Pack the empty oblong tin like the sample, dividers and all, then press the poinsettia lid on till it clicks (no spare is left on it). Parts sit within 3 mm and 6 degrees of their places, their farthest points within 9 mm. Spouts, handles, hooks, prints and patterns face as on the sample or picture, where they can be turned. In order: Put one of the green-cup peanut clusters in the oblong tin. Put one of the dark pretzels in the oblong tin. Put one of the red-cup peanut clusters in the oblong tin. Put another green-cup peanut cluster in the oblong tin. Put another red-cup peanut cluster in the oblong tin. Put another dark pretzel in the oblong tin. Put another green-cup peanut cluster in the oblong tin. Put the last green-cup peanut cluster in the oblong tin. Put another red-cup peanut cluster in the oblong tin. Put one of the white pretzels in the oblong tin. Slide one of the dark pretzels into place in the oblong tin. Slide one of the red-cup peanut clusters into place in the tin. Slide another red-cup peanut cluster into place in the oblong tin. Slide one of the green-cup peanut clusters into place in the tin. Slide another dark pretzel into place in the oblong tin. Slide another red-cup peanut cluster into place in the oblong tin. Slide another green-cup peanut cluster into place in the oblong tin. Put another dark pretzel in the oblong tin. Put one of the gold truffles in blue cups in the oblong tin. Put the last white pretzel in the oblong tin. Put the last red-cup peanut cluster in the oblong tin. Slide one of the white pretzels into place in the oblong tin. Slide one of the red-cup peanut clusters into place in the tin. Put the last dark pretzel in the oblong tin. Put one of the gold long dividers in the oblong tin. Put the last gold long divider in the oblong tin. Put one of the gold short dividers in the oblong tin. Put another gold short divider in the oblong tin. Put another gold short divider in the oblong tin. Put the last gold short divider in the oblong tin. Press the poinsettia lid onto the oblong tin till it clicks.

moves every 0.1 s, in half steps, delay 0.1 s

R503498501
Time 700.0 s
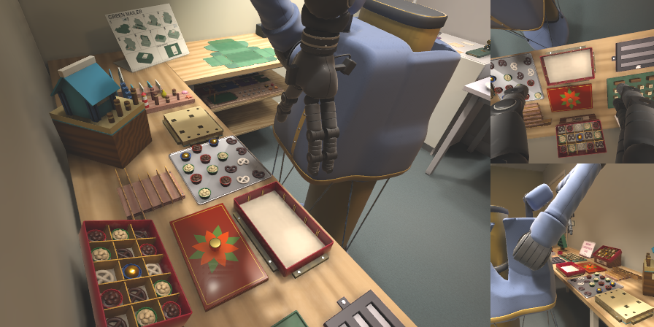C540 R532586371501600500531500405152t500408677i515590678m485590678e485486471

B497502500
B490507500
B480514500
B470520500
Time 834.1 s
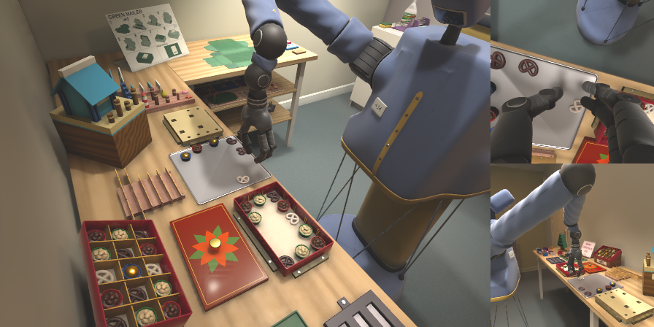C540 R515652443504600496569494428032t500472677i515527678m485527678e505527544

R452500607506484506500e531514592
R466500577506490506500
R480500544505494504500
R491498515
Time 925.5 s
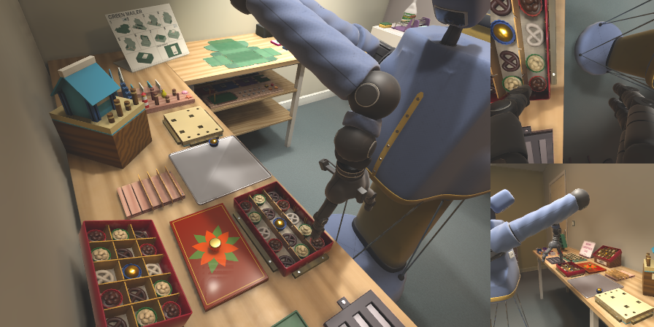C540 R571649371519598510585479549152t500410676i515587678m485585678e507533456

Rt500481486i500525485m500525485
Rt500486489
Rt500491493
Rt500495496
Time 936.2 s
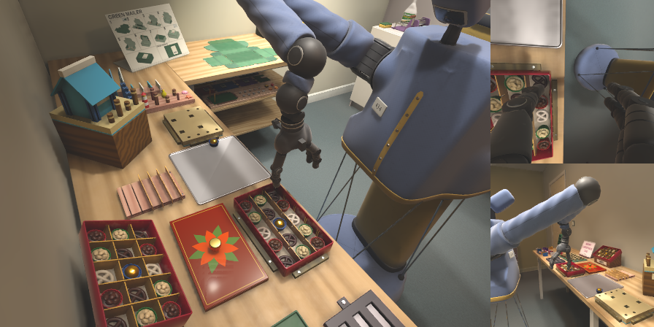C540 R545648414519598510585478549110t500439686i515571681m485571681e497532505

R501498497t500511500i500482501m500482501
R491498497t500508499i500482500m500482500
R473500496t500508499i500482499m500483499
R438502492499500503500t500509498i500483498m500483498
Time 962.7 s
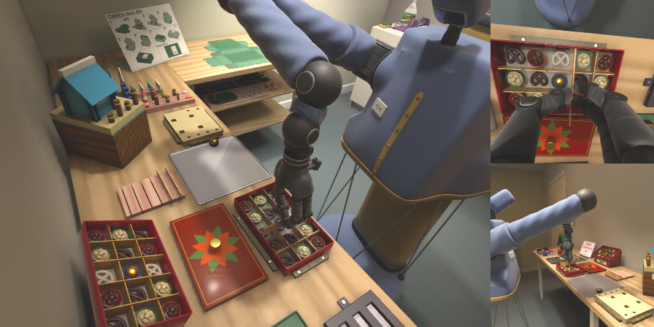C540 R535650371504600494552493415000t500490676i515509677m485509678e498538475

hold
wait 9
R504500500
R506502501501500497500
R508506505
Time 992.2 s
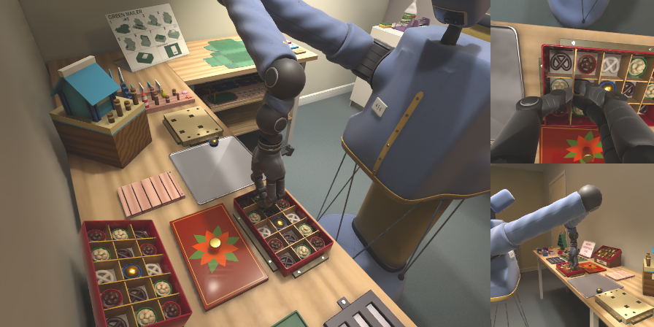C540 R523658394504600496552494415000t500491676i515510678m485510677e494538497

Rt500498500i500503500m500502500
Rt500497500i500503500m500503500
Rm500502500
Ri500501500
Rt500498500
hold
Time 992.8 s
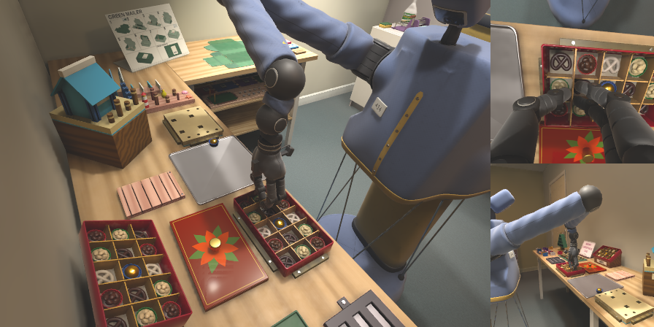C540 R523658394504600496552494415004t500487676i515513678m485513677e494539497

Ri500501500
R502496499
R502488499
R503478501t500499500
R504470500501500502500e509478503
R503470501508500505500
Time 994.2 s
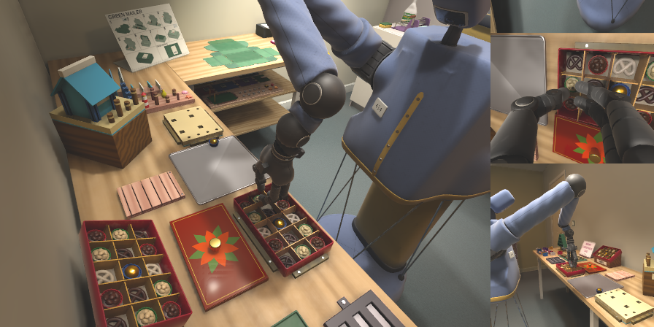C540 R521652396486596523550527418008t500484676i515514678m485514678e513516469

R503522498e500508488
R503522498e493516493
R500516500e492514495
R500508500
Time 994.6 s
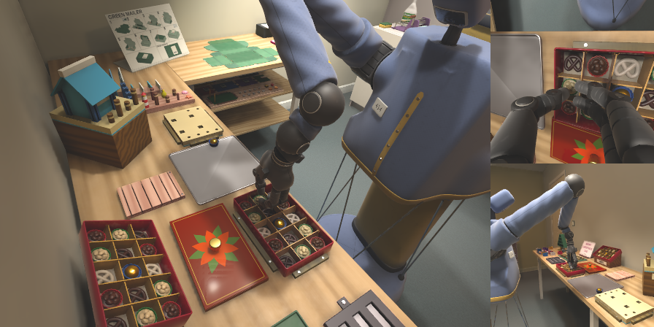C540 R522657396486596524550528418007t500484676i515514678m485513678e514517466

Ri500501501m500502501
hold
Rm500503501
Ri500502501
R503498501t500493500i500511501m500512501
R503490501t500487500i500520501m500521501
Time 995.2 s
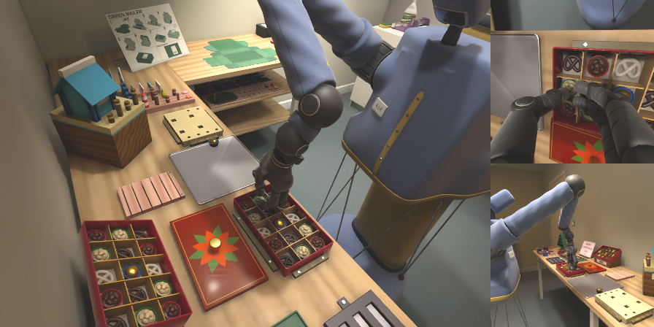C540 R522658396486596524550528418006t500484676i515513677m485512677e513517465

R502476499500498500500i500521501m500522500
R504458495500494500500i500518501m500519500e518470512
R506452491497482499500i500503500m500503500e530454514
R514466484495460496500i500495500m500495501e524460518
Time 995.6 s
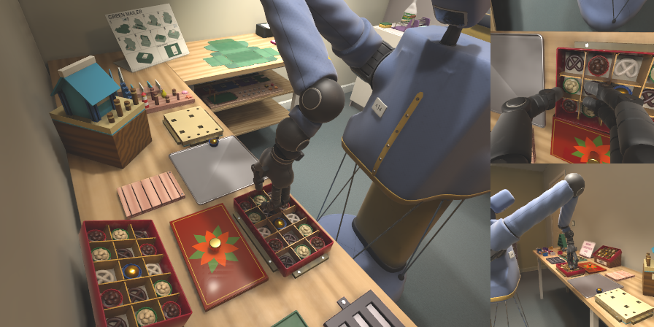C540 R521653396486596523551527419039t500472676i515533678m485534678e515514467

R518482476492438491500m500493501e509476525
R521490470491422489500m500495500e499488532
R521490465491416487500i500498500e494492535
R522490464493414485500e490498533
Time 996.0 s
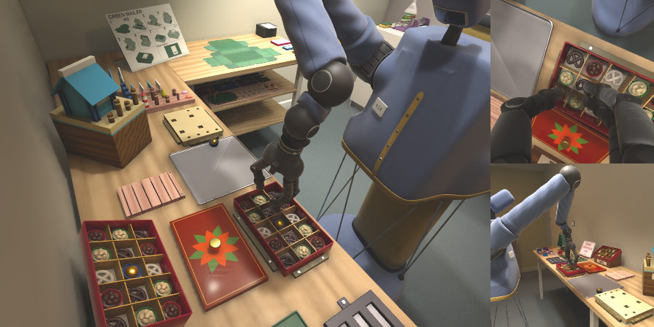C540 R524648391484598512581520444035t500471676i515529678m485529678e519507472

R521490463495414484500e490500528
R523490462496412483500e493502519
R521490463499414484500e495502508
R521490465502418484500e501502494
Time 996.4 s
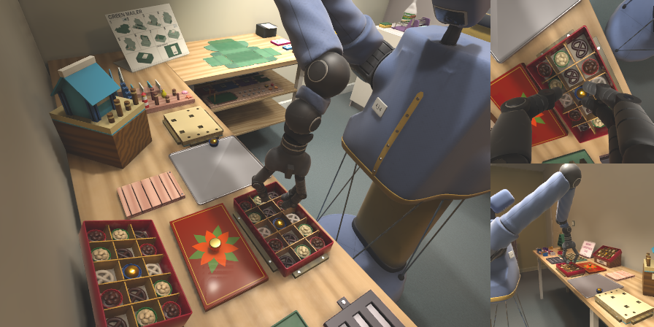C540 R529647383491600500600509502034t500471676i515528678m485528678e518506476

R517492470502432489500e505500485
R513496480502454492500e504500488
R508498490502476496500e500502493
R504498495e498504497
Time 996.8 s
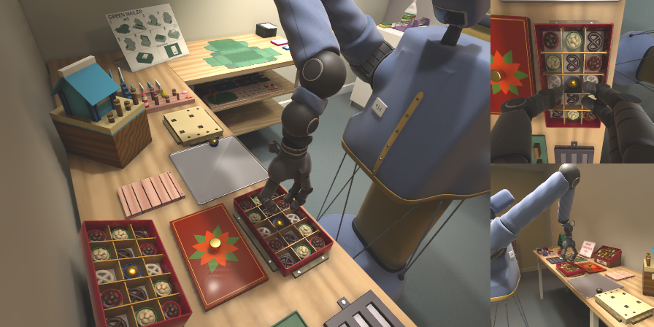C540 R532646377500600500587500548034t500471676i515528678m485528678e520505474

R503498498500498500500e496504500
R502498499e497502502
hold
hold
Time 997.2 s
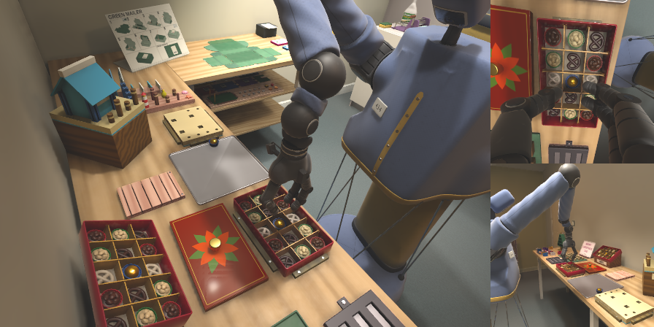C540 R532646377501600500585499552034t500471676i515528678m485528678e520505473

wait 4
R495498496
R484500489500502500500
R457504478
R431506466500502500500
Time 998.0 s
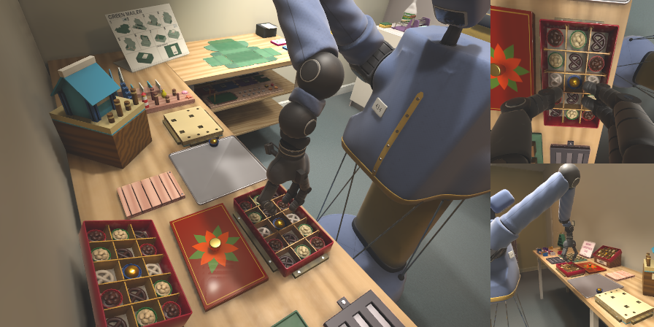C540 R530646376501600500586499552034t500471676i515528678m485528678e519506473

R408508457500504500500e490522470
R399510453
R397508450499504503500
R398508449
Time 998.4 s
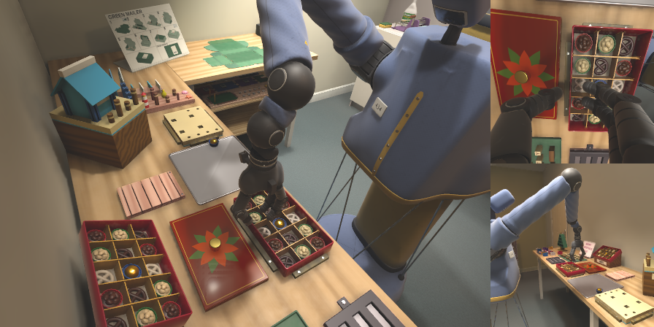C540 R515647370502600500587498550034t500471676i515528678m485528678e518510467

R404508455499504503500e495532456
R416506461e499530458
R444502472e498522471
R470502483499502503500e498516482
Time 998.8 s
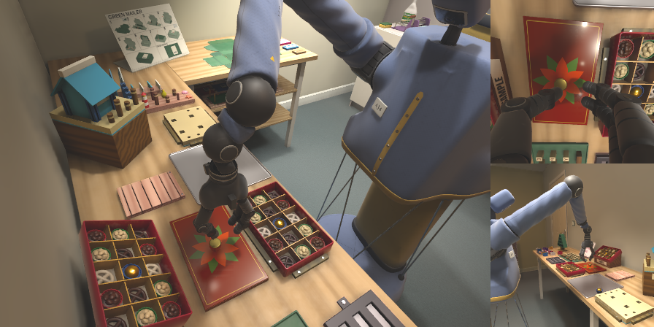C540 R494650360502600500588498548034t500471676i515528678m485528678e517516459

R490498492e497508492
Re498506497
R502496499498500501500
R502498499
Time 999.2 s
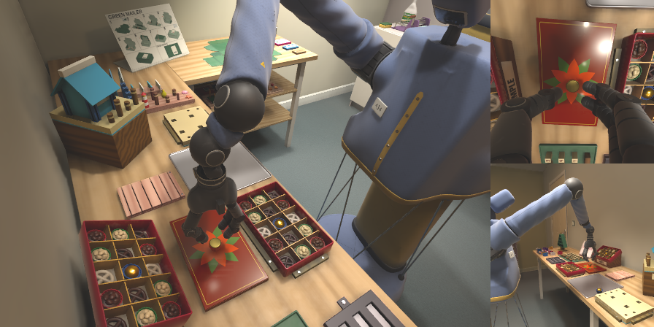C540 R488650357501600500588499547034t500471676i515528678m485528678e516518457

hold
hold
hold
R502500499
R502504499
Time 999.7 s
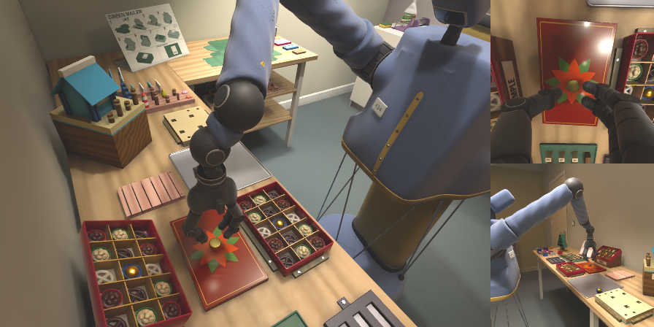C540 R488650357501600499588500547034t500471676i515528678m485528678e516518457

R502518499
R502530499
R502540499
R502542499
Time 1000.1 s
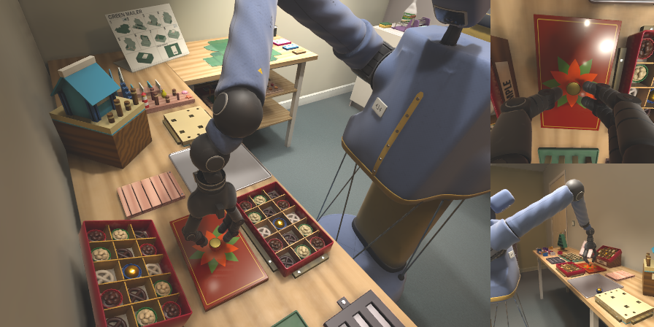C540 R488655357501600499588499547034t500471676i515528678m485528678e515520456

R502530499
R502516499
hold
hold
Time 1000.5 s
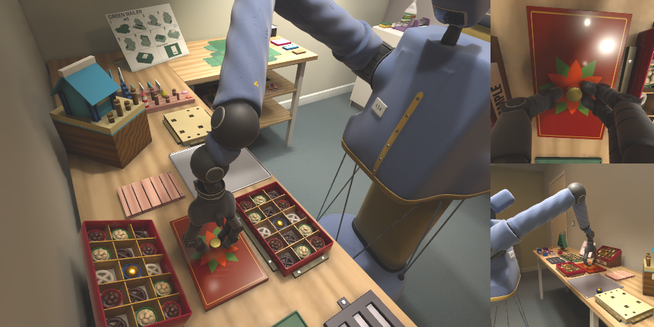C540 R487661357501600499588499547034t500471676i515528678m485528678e513524455

hold
Rt500504500i500495500m500495500
hold
Rt500504500i500495500m500495500
Rt500504500i500495500m500495500
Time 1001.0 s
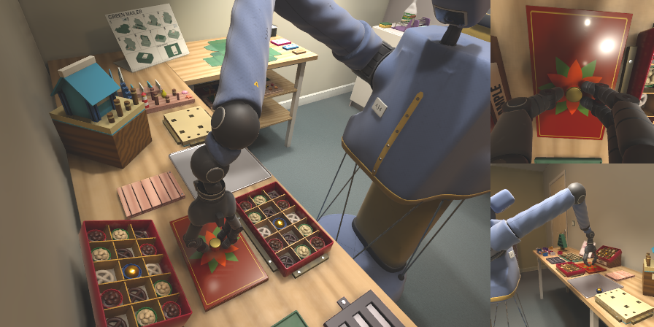C540 R487661357501600499588499547028t500474676i515525678m485525678e513524455

Rt500504501i500494500m500495500
Rt500499501i500498500m500495500
Rt500507498i500494498m500494498
Rt500516493i500488495m500488495
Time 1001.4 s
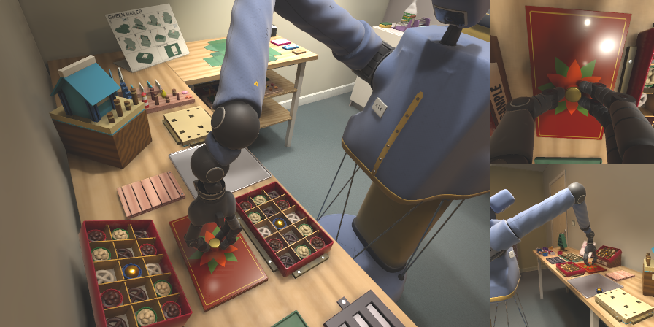C540 R487661357501600499588500547023t500475677i515521679m485521679e513524455

Rt500524489i500483493m500484493
hold
Ri500483494m500483494
Rt500522491
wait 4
R504494500
R504484500
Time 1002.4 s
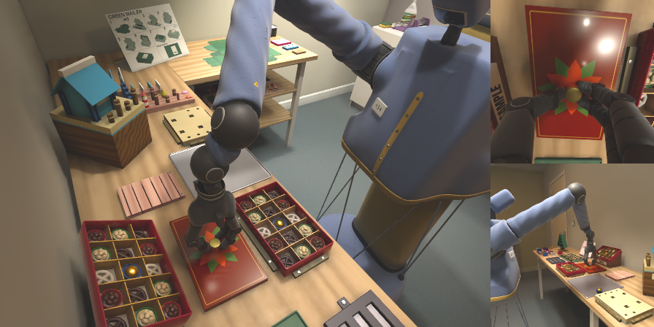C540 R487661357501600499588499547019t500478676i515519678m485520678e513524455

R502464499e513480499
R502438499
R508428502
R518438505
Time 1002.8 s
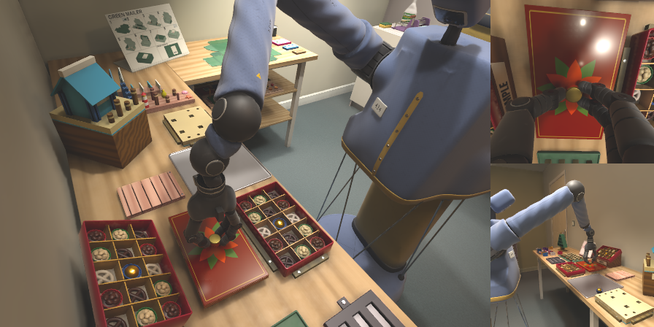C540 R487654357501600499588500547019t500479676i515520678m485520678e515520456

R539460516500498500500
R565480527
R587494539502496499500e504478533
R599498543e504478533
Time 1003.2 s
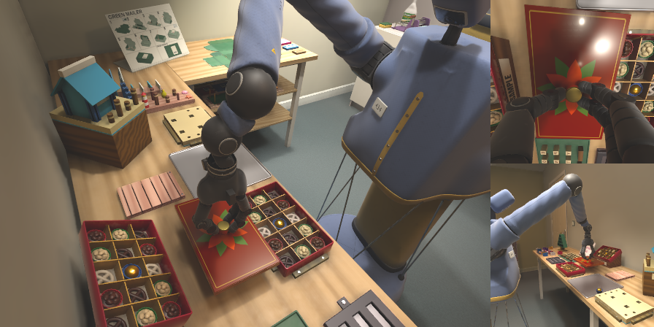C540 R495646360501600499588500548019t500479676i515520678m485520678e517513462

R603498546502496499500e502480532
R605496544e501484531
R601498542502496499500e501486528
R595498541e501490523
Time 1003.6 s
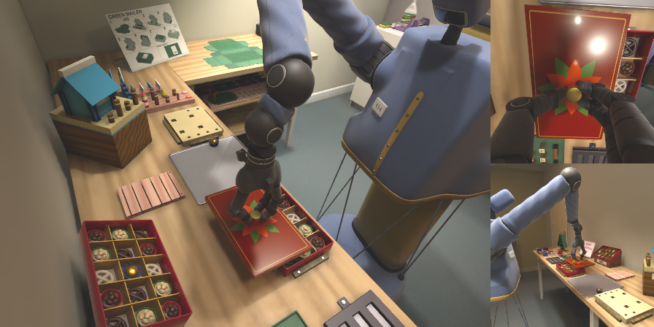C540 R513645369500600499587500550019t500479676i515520678m485520678e519508469

R575498532e501492516
R549498521501498497500e499496510
R524498508
R511498502
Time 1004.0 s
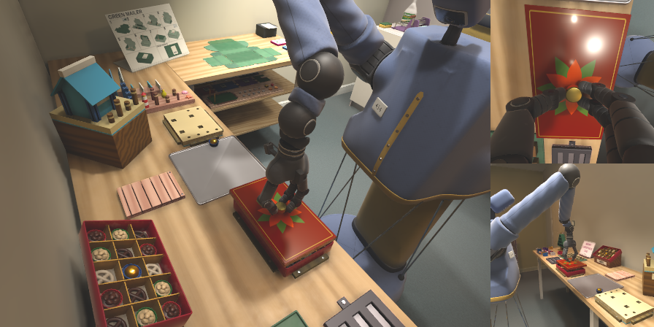C540 R531645377500600500586500551019t500479676i515520678m485520678e520505473

R504498500500500500500
hold
hold
hold
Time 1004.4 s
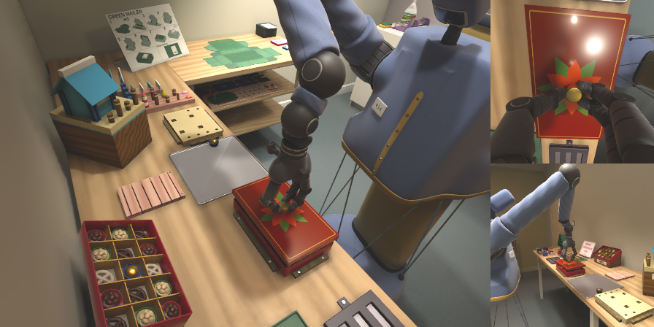C540 R532646377501600499585499552019t500479676i515520678m485520678e520505474

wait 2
R502500499
R502502499502500499500
R502506499
R501508497501500497500
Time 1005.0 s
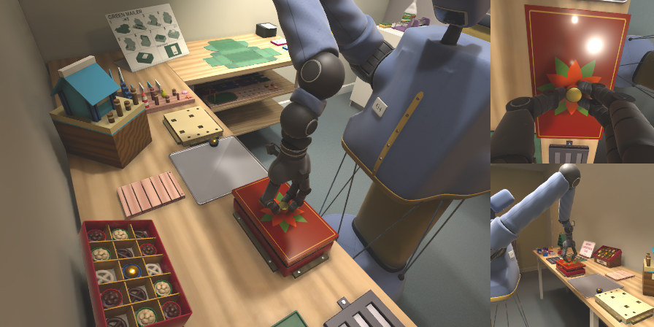C540 R532646377502600500586499552019t500479676i515520678m485520678e519505473

R502508499502500496500
R502508499
R503510498
R502510499
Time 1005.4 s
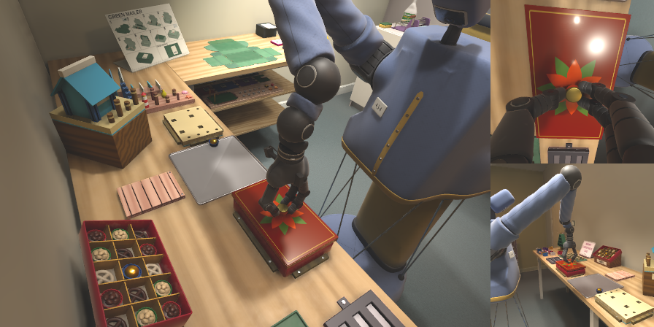C540 R532648377503600501585496552019t500479676i515520678m485520678e518507472

R502510499
R503510501
R502510499
R502508499
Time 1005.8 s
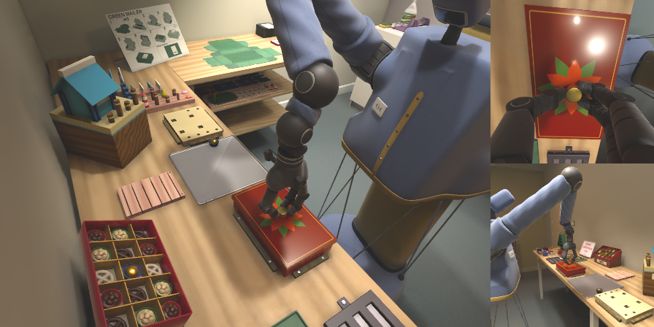C540 R532651377503600501585496552019t500479676i515520678m485520678e517509471

R502506499
R504504500
R503502498
R502500499
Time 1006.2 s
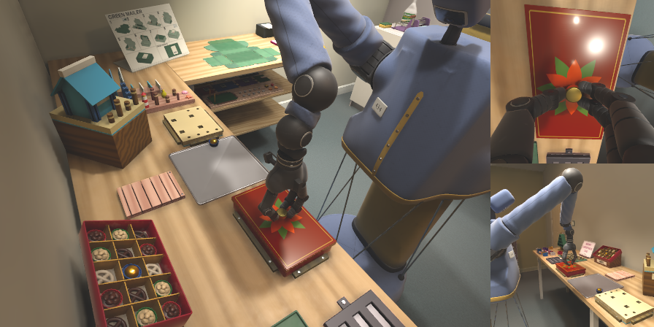C540 R532653377503600501585497552019t500479676i515520678m485520678e516510471

Rm500482493
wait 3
R503500498
R503504498
R502508499
R503512501
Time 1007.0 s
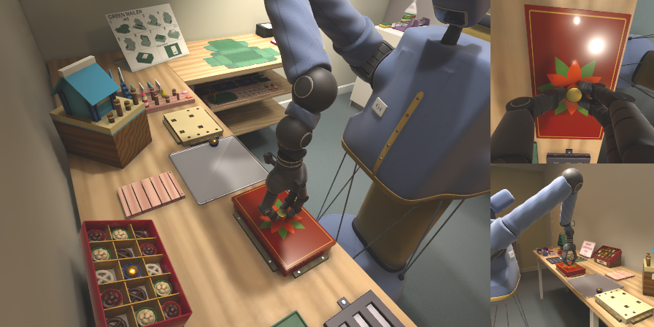C540 R532653377503600501585497552019t500479676i515520678m485520678e516510471

R503518501
R502522499
R502524499
R503526501
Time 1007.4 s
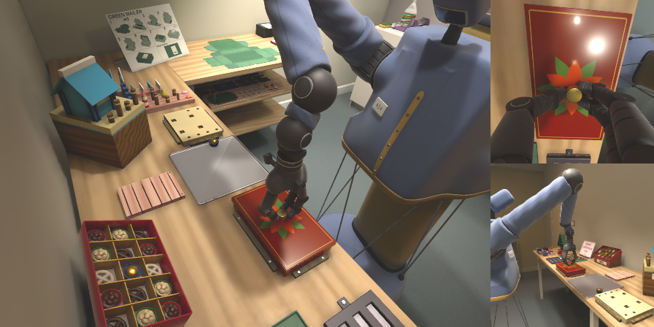C540 R532654377503600501585497552019t500479675i515520678m485520678e516511470

R503526501
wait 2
R503518501
R503510501e499504498
R503504501e502500499
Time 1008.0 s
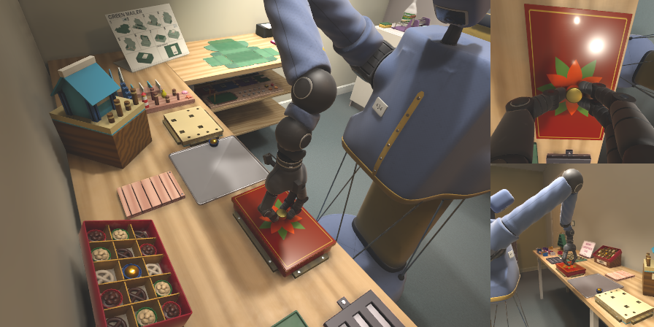C540 R532654377503600501585497552019t500479675i515520677m485520677e515511470

R503498501
hold
hold
R503496501
hold
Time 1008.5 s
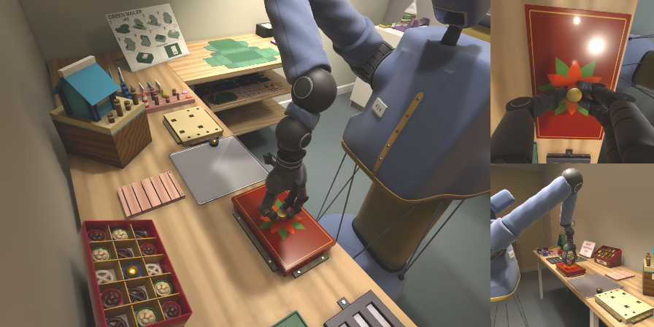C540 R532653377503600501585497552019t500479676i515520678m485520678e516511471

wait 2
R503498498t500518493i500485495m500485495
Rt500508497i500493498m500494498
R502500499t500499500i500501500m500501500
Rt500498500i500502500m500502500
Rt500497500i500503500m500503500
Rt500496500i500504500m500504500
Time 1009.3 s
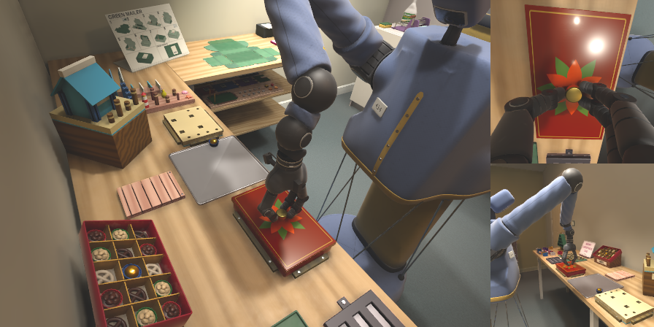C540 R532653377503600501585497552023t500476676i515522678m485522678e516510471

Rt500489500i500512500m500511500
Rt500491501
R504498500i500507500m500507500
Rm500502500
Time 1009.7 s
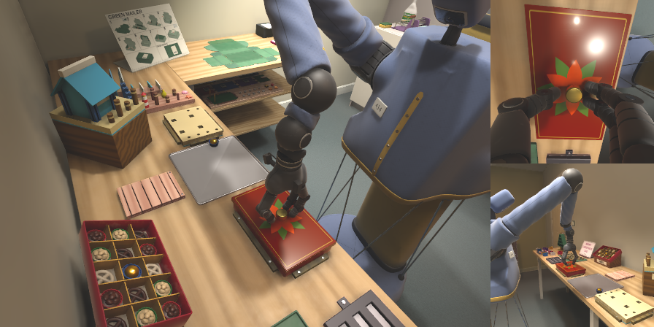C540 R532654377503600501585497552043t500467676i515532678m485532678e516511471

Rt500499500
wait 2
R502494499
R502488499
R502468499
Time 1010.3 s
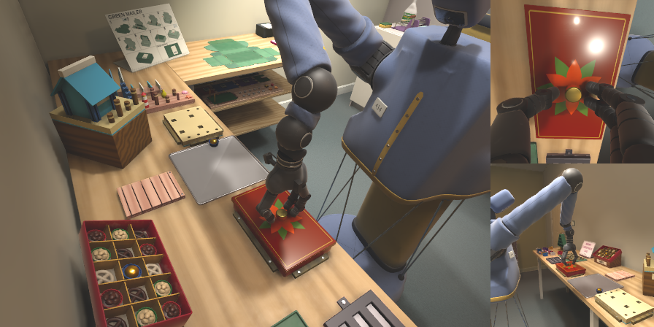C540 R532653377503600501585497552045t500466677i515533678m485533678e516510471

R502446499
R503424498e523462525
R504416500e531458525
R503414498e531458525
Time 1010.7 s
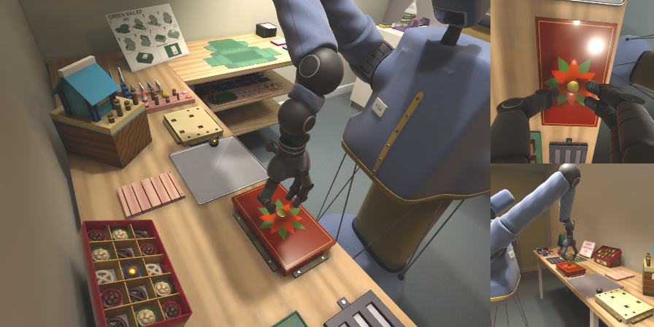C540 R532644377503600501585497552045t500466677i515533678m485533678e519505474

R503420498e526464522
R502442499e519474514
R502466499e512488507
R503486498e504498502
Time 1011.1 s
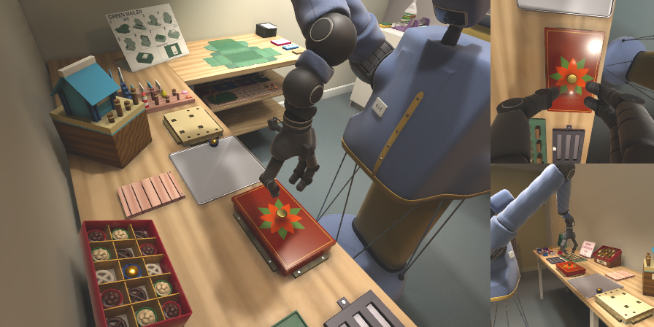C540 R532627377503600501585497552045t500466677i515533678m485533678e525497479

hold
R502498499
hold
hold
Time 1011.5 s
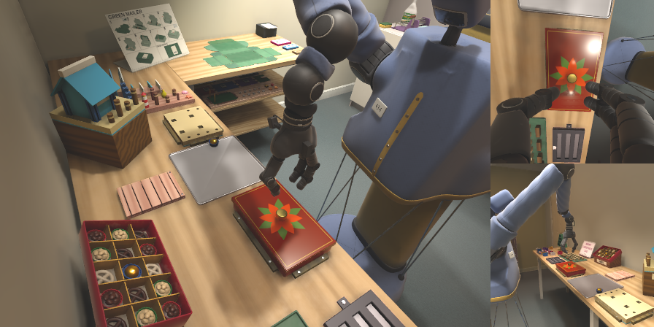C540 R532626377503600501585497552045t500466677i515533678m485533678e526496480

hold
hold
hold
hold
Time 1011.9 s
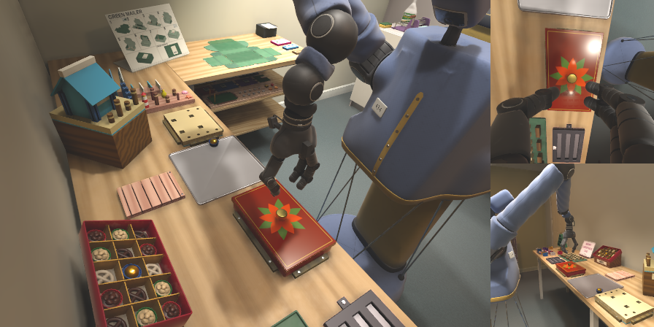C540 R532626377503600501585497552045t500466677i515533678m485533678e526496480

done
